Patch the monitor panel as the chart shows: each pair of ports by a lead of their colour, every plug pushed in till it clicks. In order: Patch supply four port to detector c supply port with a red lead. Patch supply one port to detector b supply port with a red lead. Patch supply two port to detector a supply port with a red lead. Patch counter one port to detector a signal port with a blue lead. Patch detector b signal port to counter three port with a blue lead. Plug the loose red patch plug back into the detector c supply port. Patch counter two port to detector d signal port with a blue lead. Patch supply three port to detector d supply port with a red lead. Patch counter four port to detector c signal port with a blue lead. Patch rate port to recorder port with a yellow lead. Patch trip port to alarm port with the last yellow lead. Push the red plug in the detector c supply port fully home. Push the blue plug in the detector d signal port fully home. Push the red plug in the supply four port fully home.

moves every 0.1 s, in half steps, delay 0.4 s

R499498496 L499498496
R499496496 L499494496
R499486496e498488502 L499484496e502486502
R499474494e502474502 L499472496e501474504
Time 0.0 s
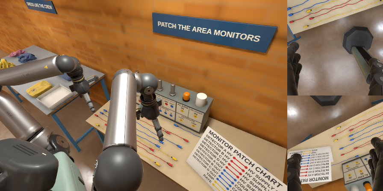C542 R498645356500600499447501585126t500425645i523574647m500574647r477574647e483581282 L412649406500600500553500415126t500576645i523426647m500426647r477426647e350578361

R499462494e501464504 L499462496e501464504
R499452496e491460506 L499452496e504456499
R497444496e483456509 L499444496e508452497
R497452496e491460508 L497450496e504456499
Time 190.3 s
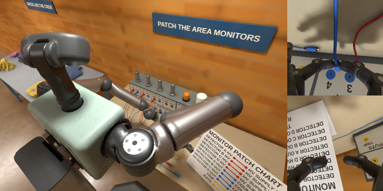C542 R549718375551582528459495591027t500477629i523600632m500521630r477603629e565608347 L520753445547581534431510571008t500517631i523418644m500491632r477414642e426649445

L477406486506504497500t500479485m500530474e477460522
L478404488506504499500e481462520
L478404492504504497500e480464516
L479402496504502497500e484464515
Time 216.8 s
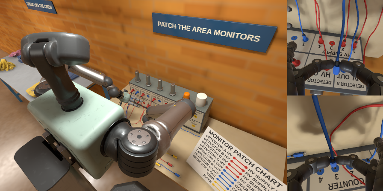C542 R507752444525581552418489556008t500482629i523578645m500508631r477577645e536639372 L458718473536582544418505556008t500517631i523423646m500492632r477414642e369615459

Rt500513491i500496501m500480486r500496502
Rt500510493m500486491
Ri500499500r500499501 L501498496
Ri500502500r500501499 Lt500489493m500517488
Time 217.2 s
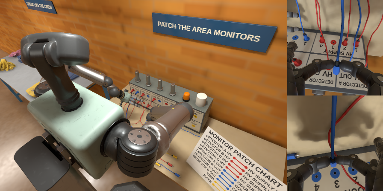C542 R511756450524581553418488556008t500483629i523578645m500508632r477577645e535644371 L459718473537582544419505558008t500517631i523423646m500492632r477414642e369616459

R504498499500498500500
R510492508502496500500t500509494i500502499r500502499
R517486515502494500500
R520484521502492500500e508496497
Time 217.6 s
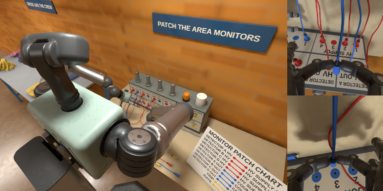C542 R511756450524581553418488556008t500483629i523574646m500508632r477575646e535644371 L459718473537582544419506558008t500517631i523423646m500492632r477414642e369616459

R520486521502494500500e507504493
R517492517500496500500e501504496
R513494514500498500500
R507496507
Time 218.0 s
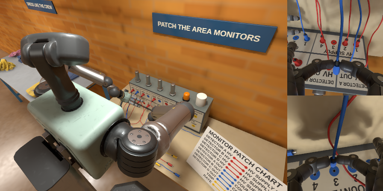C542 R514755452522581555416488553008t500483628i523576645m500509632r477577645e535642371 L460718473537582544419506558008t500517631i523423646m500491632r477414642e369616459

Rt500510496i500501500m500483489
hold
hold
hold
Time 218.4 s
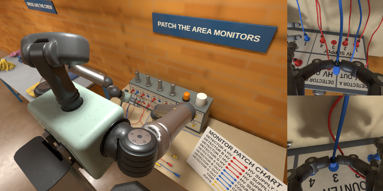C542 R517754457521581555415488551008t500483628i523577645m500509632r477577645e536643370 L460718473537582544419506558008t500517631i523423646m500491632r477414642e369616459

hold
Rt500511494m500483489
R500496500
R502496502500502500500
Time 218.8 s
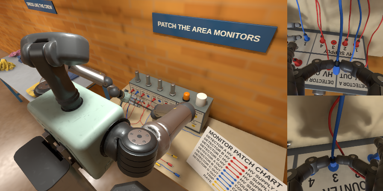C542 R517754457521581555415488551008t500482630i523578645m500508632r477577645e536643370 L459718473537582544419506558008t500517631i523423646m500491632r477414642e369616459

R505496503
R505498503
R505498503
hold
Rt500514492m500480486r500501500
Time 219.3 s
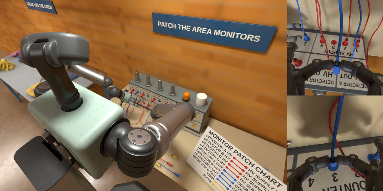C542 R517753457522581555415488551008t500482630i523578645m500508632r477577645e536643370 L460718473537582544419506558008t500517631i523423646m500491632r477414642e369616459

Rt500515491m500478483
R502498500t500517489m500475480
R502498502t500520487m500472476
R505498503t500521485m500470473
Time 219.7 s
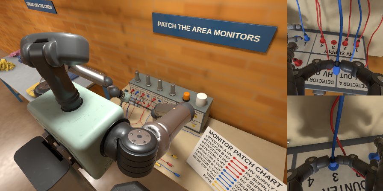C542 R518753458522581555415488551008t500482630i523578645m500508632r477577645e536643371 L459718473537582544419506558008t500517631i523423646m500491632r477414642e369616459

R507498505
R505496505
R505496505r500499500
hold
hold
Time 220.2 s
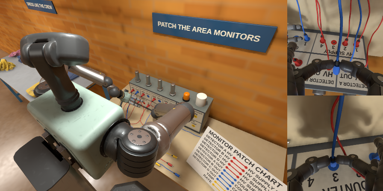C542 R518753458522581555415488551008t500483630i523578645m500508632r477578645e535643371 L459718473537582544419506558008t500517631i523423646m500491632r477414642e369616459

R507498507
R508498511
R511496514
R511496516
R511496514
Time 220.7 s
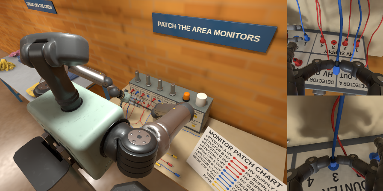C542 R518753459522581555415488551008t500483630i523578645m500508632r477577645e535643371 L459718473537582544419506558008t500517631i523423646m500491632r477414642e369616459

R511496514
hold
hold
hold
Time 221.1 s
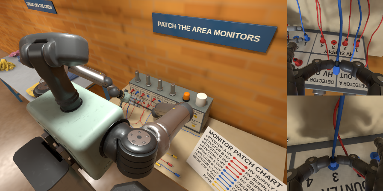C542 R519753460522581555415488552008t500483630i523578645m500508632r477577645e534643371 L459718473537582544419506558008t500517631i523423646m500491632r477414642e369616459

R507498507t500519488i500502499m500472477r500503499 L504500499498500502500
R502498500t500510494i500512494m500486488r500512494 L508500497499500504500
R499500496t500498498i500519488m500505496r500519489 L511500494499500506500
R497498492t500494499i500518488m500513498r500518488 L512500490499500508500
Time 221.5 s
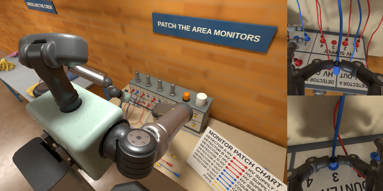C542 R519753460522581554415488551008t500483630i523578645m500509632r477577645e534644371 L459718473537582544419506558008t500517631i523423646m500491632r477414642e369616459

R489484484t500493500i500513491m500514499r500513491 L514500485497500509500
R483466473i500511492m500511501r500509493 L515500483496502511500
R477448463t500497501i500510492m500504501e530466495 L521502482496502513500
R475436460500502500500t500499500 L525502481496500515500
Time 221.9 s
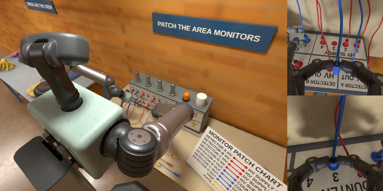C542 R519754460522581555415488552010t500483628i523591638m500510630r477591638e535644371 L461719473535583543419504558008t500517631i523423646m500491632r477414642e372616460

R483426458500508500500i500501499r500501499 L527502483496500515500
R493420461500514500500m500499500r500501499 L530506485497500517500
R503422469498518498500e517478493 L530508489497500517500
R512434474498522498500i500499501r500502498e504484501 L531510493496500513500
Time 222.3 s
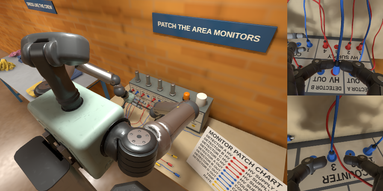C542 R515746454522581555415488552028t500477629i523603629m500522630r477602630e540639370 L465720470528587540420498559008t500517631i523423646m500491632r477414642e381615461

R529440467498530498500 L526512498496500511500
R544448452498538498500r500503497 L523512502497500509500
R566466436500544498500r500503496 L515514504499500508500t500487492m500520486
R580492423498546498500i500501499r500504495e519508478 L515514505t500485490m500522483
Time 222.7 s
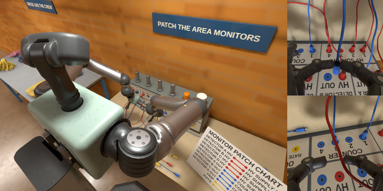C542 R514730447528581552421489560027t500477629i523603629m500521631r477601631e546633366 L471721467518591538420491560008t500517631i523423646m500491632r477414642e397616462

R583514417498544498500r500504496e517482491 L517508507501500504500t500488493i500501500m500518488
R585522416498542498500r500502498e516458499 L514508510t500489493m500517489
R585524416496542499500e513450504 L510510510i500500499
R583524415496542501500m500495499r500501499e517468491 L508508511
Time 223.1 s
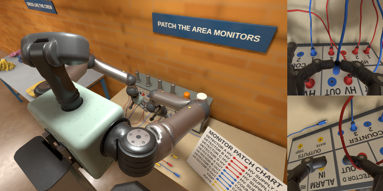C542 R525721435542581541440491579027t500477629i523602630m500522631r477601630e549633364 L476725468513592536421488560008t500517631i523423646m500491632r477413641e406617461

R585524414496540501500e521482480 L507506507
R574520424498536500500m500493498e519488480 L509502503
R557514441498528500500m500493498r500504497e515494483 L507502503
R534510462498518500500m500495498 L505502503
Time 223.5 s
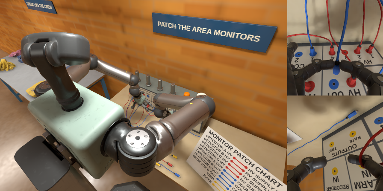C542 R543726418553581524467493594033t500477629i523603629m500527632r477600631e552626363 L478728471511593536421486560008t500517631i523424645m500491632r477413642e410619460

R515504483500508500500r500502498 L502502502
hold
Rm500501500
Rm500503501
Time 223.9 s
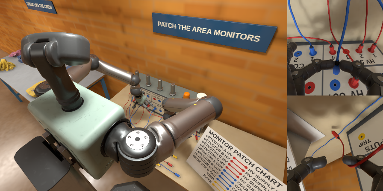C542 R558730403557582510490495599026t500477629i523603629m500520630r477601630e556623358 L480729473511592536421486560008t500517631i523423645m500491632r477414642e411620460

R498498498
hold
R498498498
R496498499 L498498498
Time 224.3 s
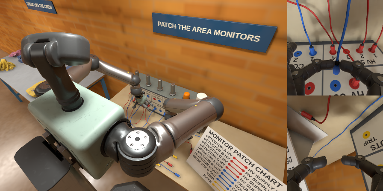C542 R559731402557582509492495600024t500477629i523603629m500518629r477603629e557624357 L480729473511592536421486560008t500517631i523423645m500491632r477414642e411620460

hold
hold
hold
L505492507498504500500
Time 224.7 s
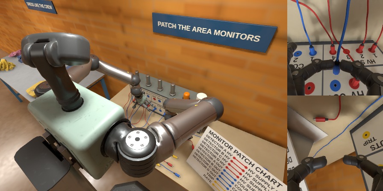C542 R559731402557582509492495600026t500477629i523603629m500521630r477603629e557624357 L480729473511592536421486560008t500517631i523423645m500491632r477414642e411620460

L513486516498506500500
L516482524498506500500
L516484522
L514490520500502500500
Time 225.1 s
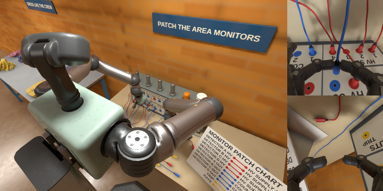C542 R558731402557582509492495600026t500477629i523603629m500521630r477603629e557624357 L480729473511593536421486560008t500517631i523423645m500491632r477414642e411620460

L511494516e516492497
L506496509e512494498
hold
hold
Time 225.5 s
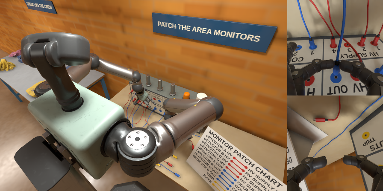C542 R558731402557582509492495600026t500477629i523603629m500521630r477603629e557624357 L484726478513593534424487563008t500517631i523423645m500491632r477414642e412618460

L500498498
hold
L500500498
L500500500502502500500
L502500502
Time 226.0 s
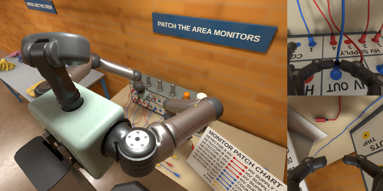C542 R558731402557582509492495600026t500477629i523603629m500521630r477603629e557624357 L485726480513593534424487563008t500517631i523423645m500491632r477414642e413617460

L505498503
L507498505
L507496505t500488493i500499500m500519487
L507496503500500500500t500486491m500521484
Lt500485490m500524481
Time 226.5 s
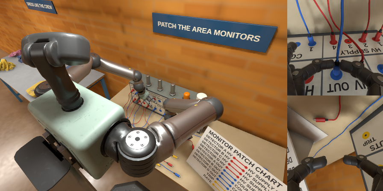C542 R558731402557582509492495600026t500477629i523603629m500521630r477603629e557624357 L486726481513593535424486564007t500516630i523423645m500492632r477414642e414618459

Lt500483489m500526479
Lt500481487m500528476
Lt500479485m500530473
L507496505
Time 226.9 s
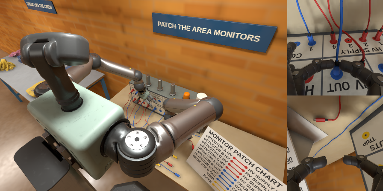C542 R558731402557582509492495600026t500477629i523603629m500521630r477603629e557624357 L486726482512593535424486564007t500516630i523422645m500492632r477414642e415618459

L509494507
hold
hold
hold
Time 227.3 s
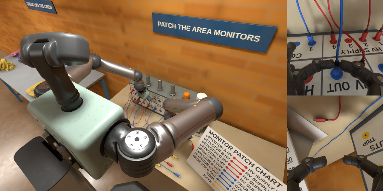C542 R558731402557582509492495600026t500477629i523603629m500521630r477603629e557624357 L486726482512593535424486564007t500516630i523422645m500492632r477414642e415618459

L510496508
L512494510
L514494512
L514494510
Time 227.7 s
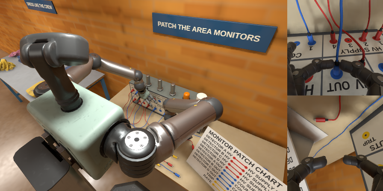C542 R558731402557582509492495600026t500477629i523603629m500521630r477603629e557624357 L487726482512593535424486564007t500516630i523422645m500492632r477414642e415618459

hold
hold
hold
R494506501 L507496503t500489493m500518488r500499499
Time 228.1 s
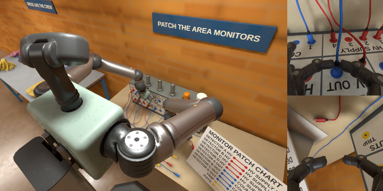C542 R558731402557582509492495600026t500477629i523603629m500521630r477603629e557624357 L487726483512593534424486564007t500516630i523422645m500492632r477414642e416618459

R486512502500498500500 L502496500t500500501m500501500r500499500
R478516504502494500500 L497496496t500501500m500499500r500499500
R470522505502492500500 L495496493
R463528507502492502500 L491486485t500501500m500499500
R459534509502492502500 L484472478t500502500i500498499m500498500r500499499
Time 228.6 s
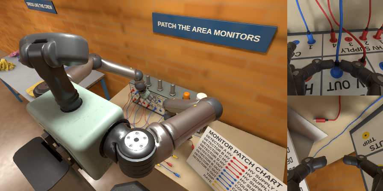C542 R558731402557582509492495600026t500477629i523603629m500521630r477603629e557624358 L487726483512593535424486564007t500516630i523422645m500492632r477414642e416618459

R463538508502496500500 L476458470t500505499i500495498m500494499r500496498
R468542512504498499500 L470454458502498498500t500507499i500488493m500490499r500490493
R479542510502502500500 L462478448504498487500t500507499i500486492m500489499r500491494e451486511
R489542508502506500500 L459508440506496477500t500504499i500487492r500489491
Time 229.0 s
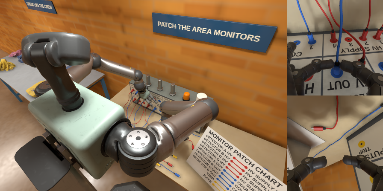C542 R552736404556582513487493599026t500477629i523603629m500521630r477603629e554628360 L487725482513593535424486564009t500518631i523422645m500491632r477414642e414617460

R495536507502510502500 L464544443507494468500t500501499i500490493m500496499
R499532506500510502500 L472566454508494466500t500499500i500491494r500493494
R501524504500508500500e482514511 L480558469508494474500i500493495
R502516502500506500500 L486538480507496483500t500499500i500495496
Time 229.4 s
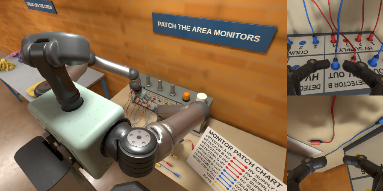C542 R546745407556581514486492599026t500477629i523603629m500521630r477603629e548636363 L481718473517592536423489563023t500523630i523412639m500482631r477408638e406613461

L494518489504498489500t500499500
Lr500496497
R501500496 Li500497497
Lr500498498
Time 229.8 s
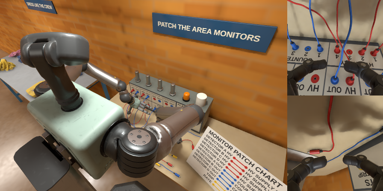C542 R545753409557581511493492599026t500477629i523603629m500521630r477603629e543641365 L475728464534584542419503559028t500524629i523400631m500479630r477402633e392623461

R500500498
R500512498
R502530500502500500500 Li500497497
R504542499
